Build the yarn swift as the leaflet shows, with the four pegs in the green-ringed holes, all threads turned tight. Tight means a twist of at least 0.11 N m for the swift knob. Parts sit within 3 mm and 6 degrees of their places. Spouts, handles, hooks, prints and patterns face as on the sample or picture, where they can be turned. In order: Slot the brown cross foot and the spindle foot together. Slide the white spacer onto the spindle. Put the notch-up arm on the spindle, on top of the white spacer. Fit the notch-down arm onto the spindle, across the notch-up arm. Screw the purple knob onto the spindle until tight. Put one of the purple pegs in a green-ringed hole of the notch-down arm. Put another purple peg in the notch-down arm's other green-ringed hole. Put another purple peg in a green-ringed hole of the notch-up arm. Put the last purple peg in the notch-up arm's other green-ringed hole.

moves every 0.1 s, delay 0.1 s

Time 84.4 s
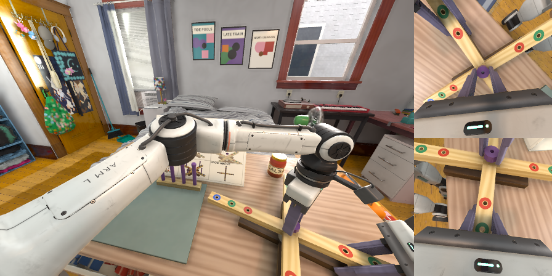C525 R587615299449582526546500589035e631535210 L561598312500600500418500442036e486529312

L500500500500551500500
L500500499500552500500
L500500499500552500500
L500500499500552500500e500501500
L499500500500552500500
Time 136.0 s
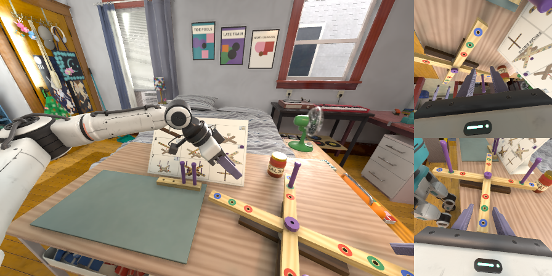C525 R605591288432564536547500588057e632537192 L523574344562577514478500598042e409533316

R502501500500500500503 L454497525500509499500
L455497525500509499500e481505487
L455496524501509498500e486504490
L454497524501510498500e490503492
L455500523500509499500
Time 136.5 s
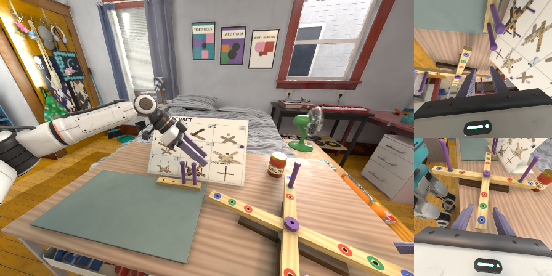C525 R607591289432564536547500588060e632537193 L497572358566575503495500600042e396538308

L462504520500508499500
L471509515501506499500
L484512509501503500500
L494511504
R500500500 L499507501
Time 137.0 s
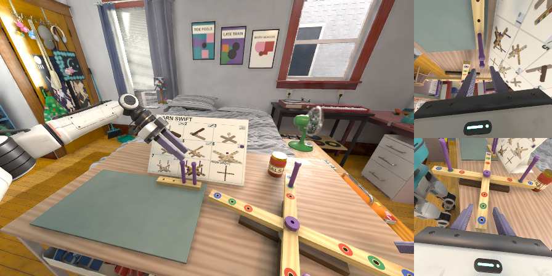C525 R607590289432564536547500588060e632537192 L479574367568573494508500600042e395539307

hold
hold
hold
L501504500
L501511500
L500521501
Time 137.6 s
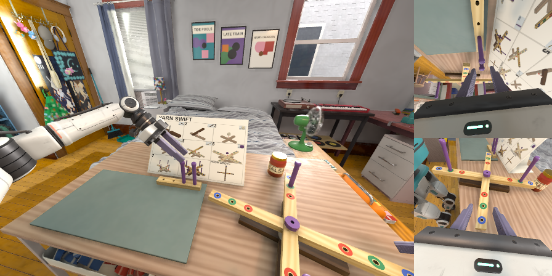C525 R607590289432564536547500588060e632537192 L478577367568573495508500600042e395540307

L500528501
L500532500
L500532500
L500524500
L500514500e499500499
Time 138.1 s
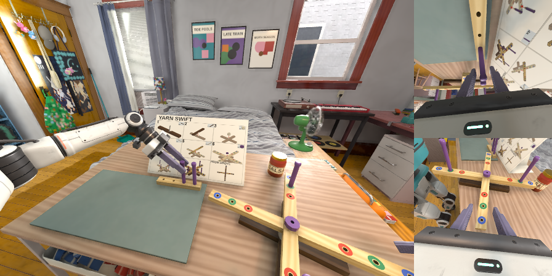C525 R607590289432564536547500588060e632537192 L479591367568573494508500600042e394545307

L500506500
hold
hold
L500500500500500500466
hold
hold
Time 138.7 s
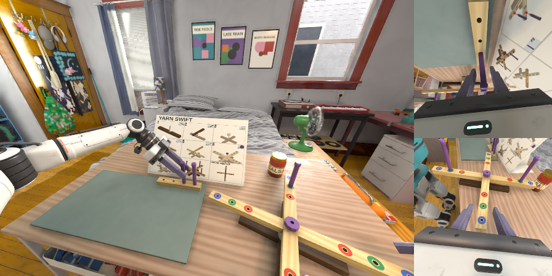C525 R607591289432564536547500588060e632537192 L479596367568573495508500600042e394545306

hold
hold
hold
hold
hold
R500503501 L500495500
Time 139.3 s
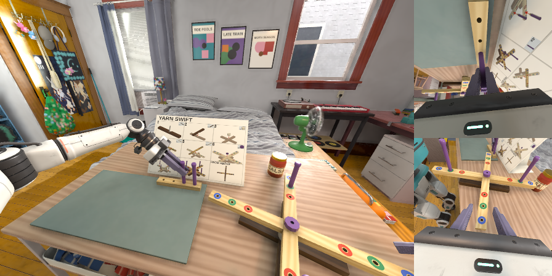C525 R607591289432564536547500588060e632537192 L479596367568573495508500600015e394545306

R500508501 L500489500
R501516501499499499500 L500481500
R501521501 L500475499
R500521500500500500500 L502472496
R500518499 L504472492
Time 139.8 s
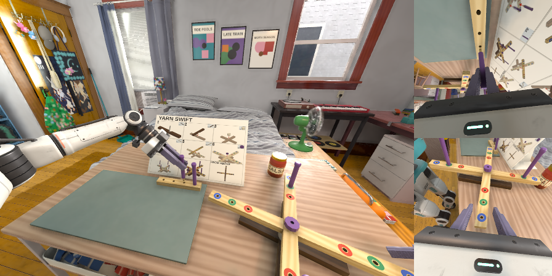C525 R607598289432565535546500589060e632538195 L479587367568573495508500600015e394543306

R501513500 L509474483499501500500
R500508500500500500464 L513479474
R500504500 L517485466
L520490460
L523494456
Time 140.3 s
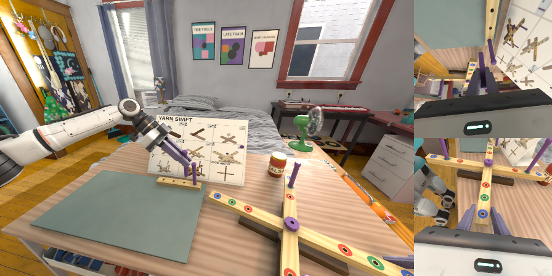C525 R607603289432564536547500588036e632540195 L485575354568573494508500600015e391541304

L524497455e493496492
L528498457e497496497
L532499459e503496503
L536499462
L540499466
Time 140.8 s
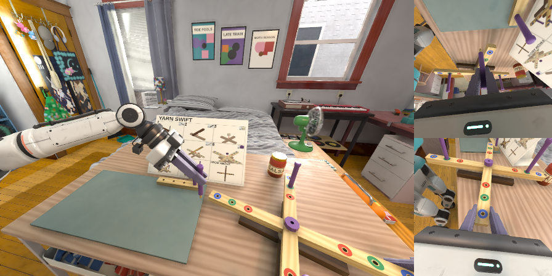C525 R607603289432564536547500588035e632540196 L501574330568573494508500600015e388539301

L543499470
L544498474
L546498477e536489524
L548498479e540486523
L549498482
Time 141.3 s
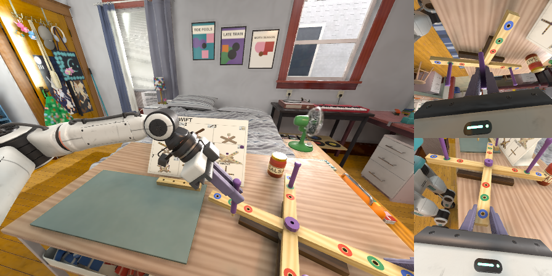C525 R607603289432564536547500588035e632540195 L526573315568573494509500600015e403535313

L549499484
L549499485
L550498486
L550498486e551490507
L550499486e553488502
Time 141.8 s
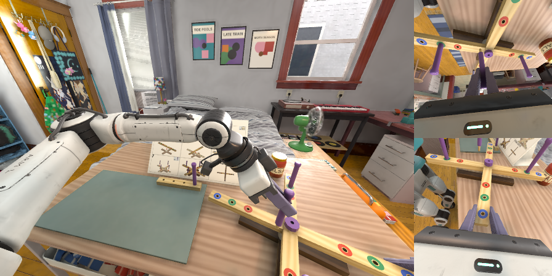C525 R607603289432564536547500588035e632540195 L553572306568573493509501600015e431530323

L550499486
L550498486
L549498486
L549499487
L548500487e547497485
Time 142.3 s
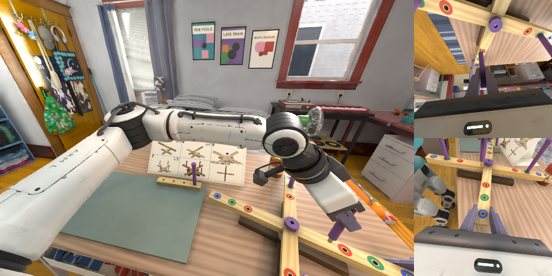C525 R607603289432564536547500588035e632540196 L581572298568573493509501600015e460526322

L545501488
L536504491
L527508494
L518509497
L511509498
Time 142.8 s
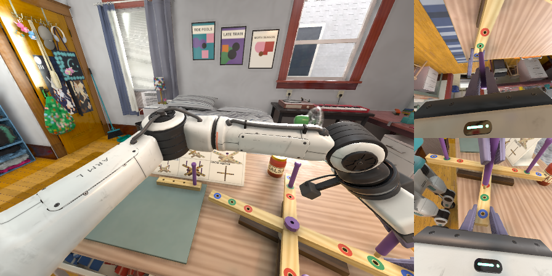C525 R607603289432564536547500588035e632540195 L601574292568573493509501600015e481527314

L505507499
L502505500
hold
hold
L499500500
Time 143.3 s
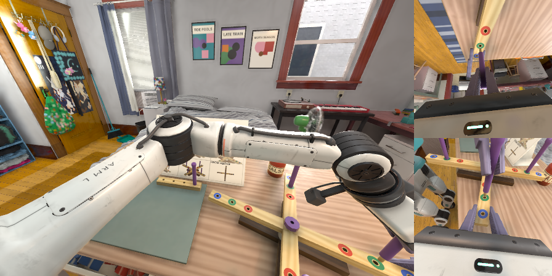C525 R607603289432564536547500588035e632540195 L604577292568573494509500600015e484529313

hold
hold
hold
L500503501
L499506502
L499508501
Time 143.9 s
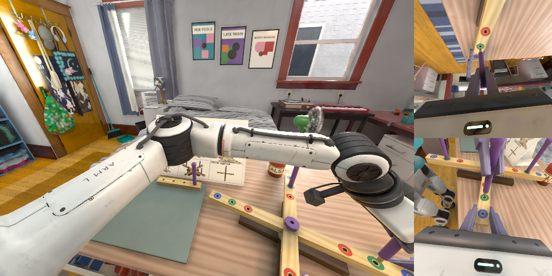C525 R607603289432564536547500588035e632540195 L603578292568573494509500600015e484529313

L500508500
L500508500
L500507500
hold
hold
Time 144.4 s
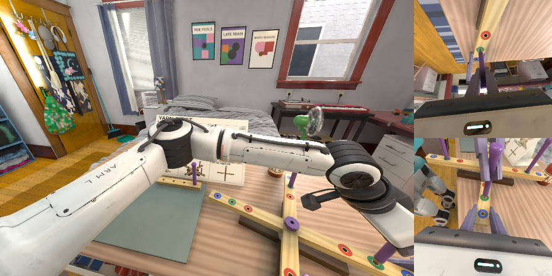C525 R607603289432564536547500588035e632540195 L603581292568573494509500600015e484532314

hold
L500506500
L501509500
L501512500e503502499
L502514500
L502515500
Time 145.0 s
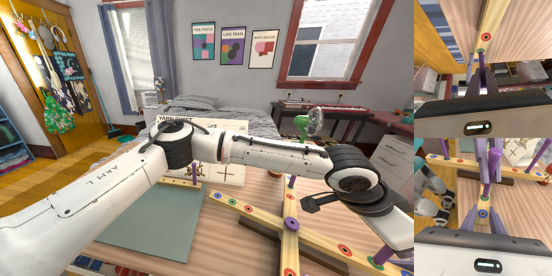C525 R607604289432564536547500588035e633540196 L603584292568573493509501600015e484532314

L502514500
L502510500501500500500
L502509500
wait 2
L501506501
L500504501
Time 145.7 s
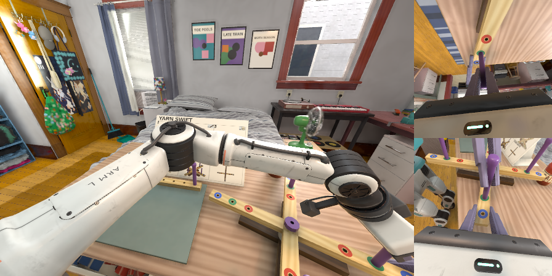C525 R607604289432564536547500588035e633541196 L604586292568573494509500600015e485533313

L499501501
L499500501500500500530
hold
hold
L500500500
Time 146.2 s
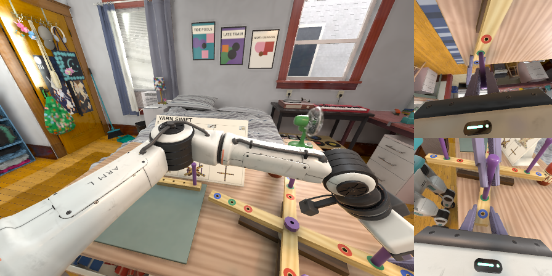C525 R607603289432565536547500588035e632540196 L603585292568573494509500600025e484533314

hold
hold
hold
hold
L500495500
L498489500
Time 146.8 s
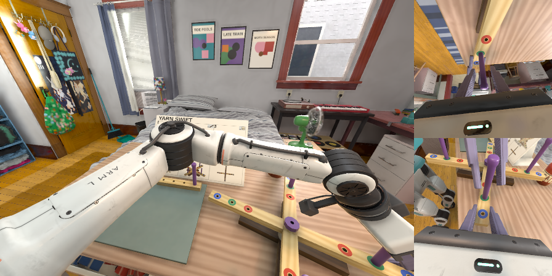C525 R607603289432565536547500588035e632540195 L603585292568573494509500600045e484533314

L488484503
L476483507500500501500
L463486512e466486514
L453492514500500502500e457489516
L448495516500500502500e451496516
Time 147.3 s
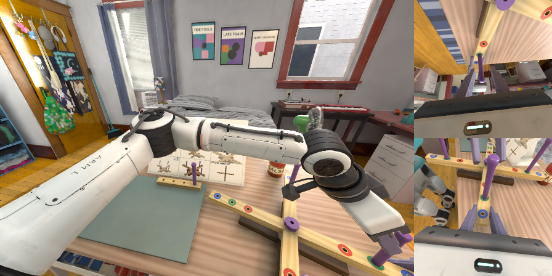C525 R607603289432564536547500588035e632540195 L590577296567574494508500600045e475528318

L448497517500500502500e450499513
L449498521500500502500e451500509
L450498524500500502500e450503506
L451498527500501503500e451505503
L453498529499501503497e454507500
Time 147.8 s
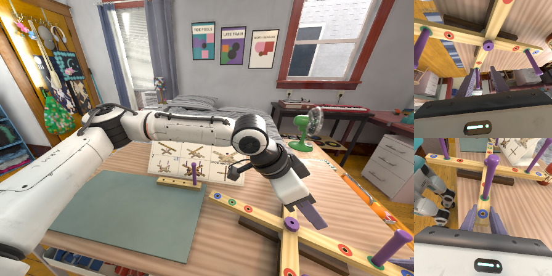C525 R607603289432565536547500588035e632540195 L562575307565576495508499600045e447527324

L454498532e456509497
L455498533500500502500e457507494
L457498534501500502500
L458497535500500502500
L458498535500500502500
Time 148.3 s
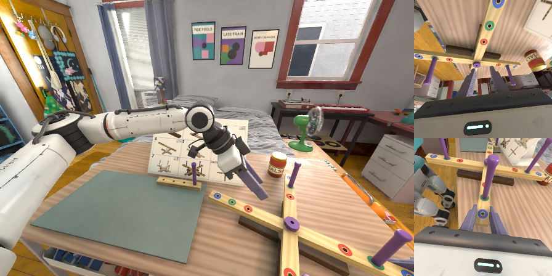C525 R607603289432565536547500588035e632540195 L537574325563578495509500600042e423531321

L458498536500500502500
L458498536500500503500e476503490
L458497536e481500491
L459497536501500502500e484502492
L459498535501500502500e487502493
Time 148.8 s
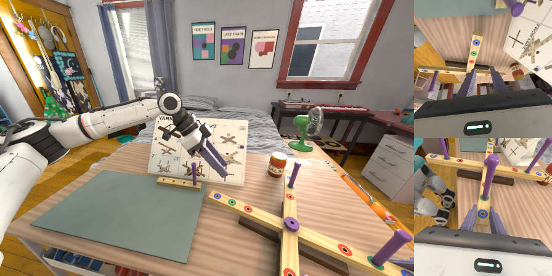C525 R607603289432565536547500588035e632540195 L514572345560580494509500600042e409534316

L459500535500499502500e491501495
L459501535500499502497e493501496
L465505530
L473510524501500502500
L484512514
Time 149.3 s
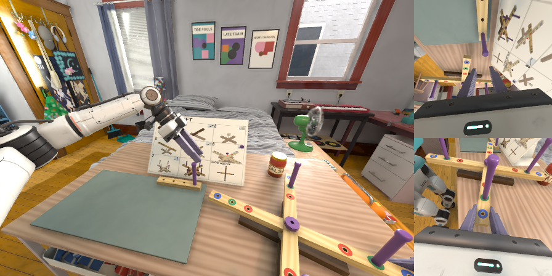C525 R607603289432565536547500588035e632540195 L493573362558581495509500600039e403536313

L494511505
L499507501
hold
hold
L501505501
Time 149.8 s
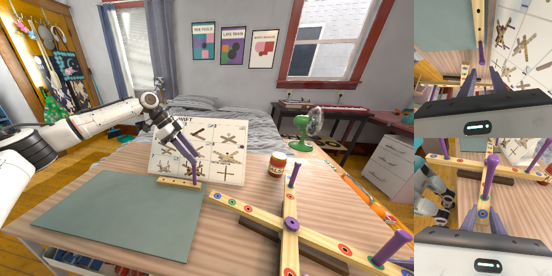C525 R607603289432565536547500588035e632540195 L490577365557582495509500600039e403537313

L501511501
L501522501
L500531501
L499534500
L500533499e497508499
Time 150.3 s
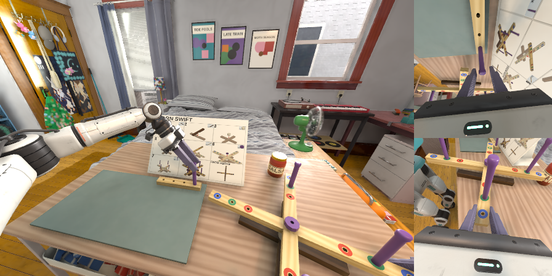C525 R607603289432565536547500588035e632540195 L490588365557582495509500600039e402541313

L500525500e498504499
L500514500
L500506500
hold
hold
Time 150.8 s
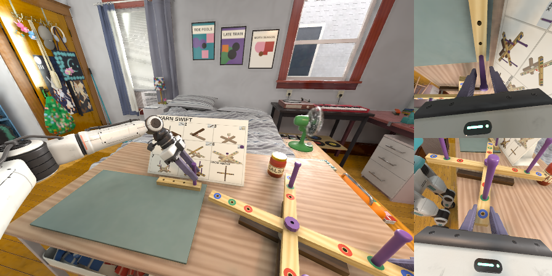C525 R607603289432565536547500588035e632540195 L490598365557582495509500600039e402544312

L500500500500500500468
hold
hold
hold
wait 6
R499500499 L500495500
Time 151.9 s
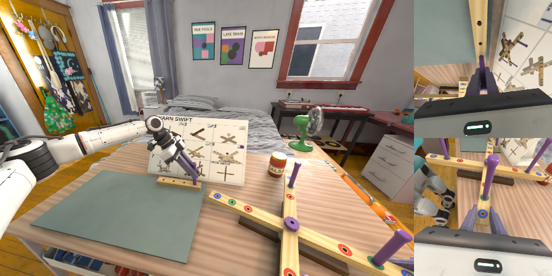C525 R607603289432565536547500588035e632540195 L490598365557582495509500600015e402544312

R499500499500501500500 L500488500
R499500498 L500480500
R499500498500501500500 L502474499
R499500498500501500500 L509473492
R499500498500501500500 L518475484
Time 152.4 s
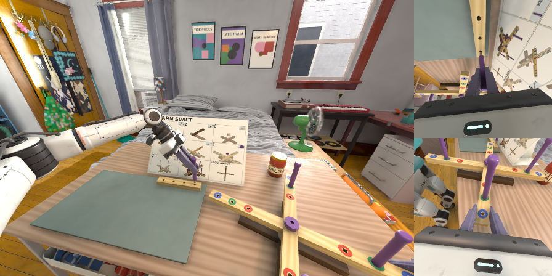C525 R607603288433565537548500588035e632540194 L491590365557582495509500600015e402541312

R499500498500501500500 L525479477
R499500499500501500500 L531483472e506490503
R499500499500501500500 L535487468
R499500499 L537488466
L537490466
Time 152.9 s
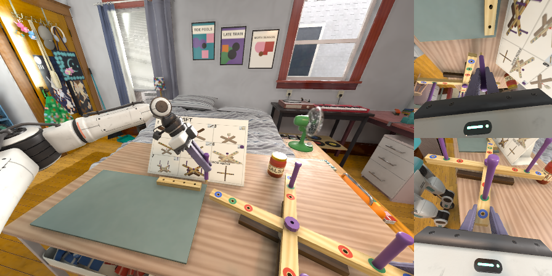C525 R606603287434565538550500587035e632540192 L505579352557582496508499600015e405537314

R500500501 L536492467
R501500502500499500500 L530497472e514492506
R501500502 L524501479
R501500502500499500500 L516505486
L510507490499500500500
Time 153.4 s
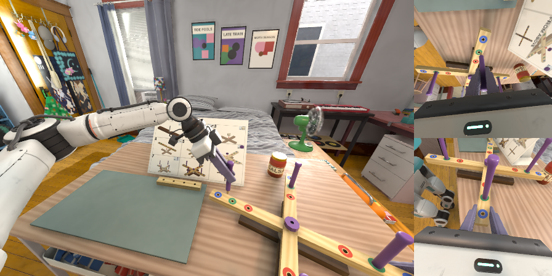C525 R606603288433565537549500587035e632540193 L523576336557582496508499600015e413533318

L505507495
R500500500500500500500 L501505498
L500503500
hold
hold
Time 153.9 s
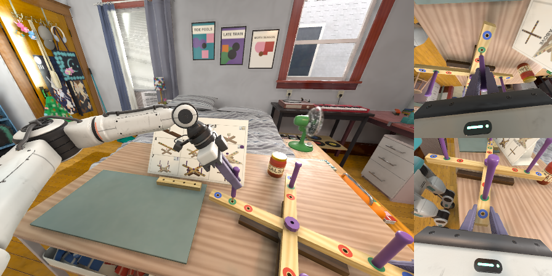C525 R607603288433565537548500588035e632540193 L526579333557582495508500600015e415534319

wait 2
L499503501
L499506503
L499508502
L500508501
L500508500
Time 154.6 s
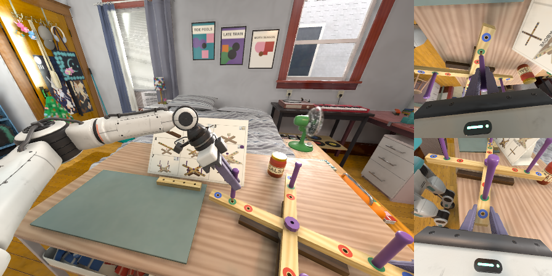C525 R607603288433564537548500588035e632540193 L525581334557582495508500600015e415535319

L500507500
hold
hold
hold
L500505500
L501508500
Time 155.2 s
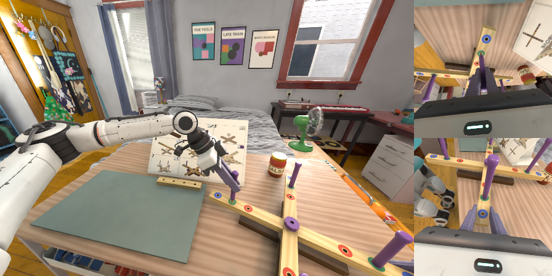C525 R607603288433565537548500588035e632540194 L525583334557582495508500600015e414536319

L501510500
L501512499
L501514499
R500502501 L502516500
L502517500
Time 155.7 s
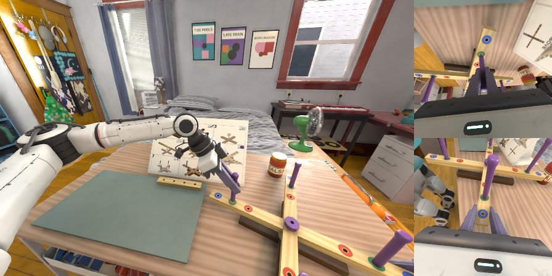C525 R607603288434565537548500587035e633540194 L526585334558582496508499600015e415537319

L502516499
hold
hold
hold
L501507500
L501504500
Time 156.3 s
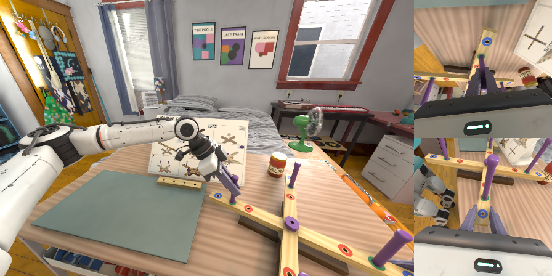C525 R607602289434566537548500587035e633540194 L526587334557582496508499600015e415538320

L500502500
L499500500500500500530
hold
hold
hold
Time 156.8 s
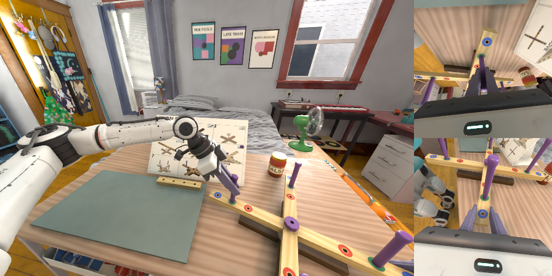C525 R607603288433564537548500588035e632540194 L526587334557582495508500600015e414538319

hold
L500499500
hold
hold
hold
R500500500500500500524 L497498500500500501500
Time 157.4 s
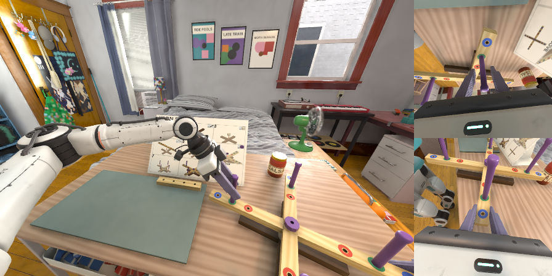C525 R607603288433564537548500588035e632540194 L525587334557582495508500600045e414538319

L494494500500500502506e499493499
L488489501500500503500e495490497
L482484502500500505512
L475478503500500507500
L470473503501500508507
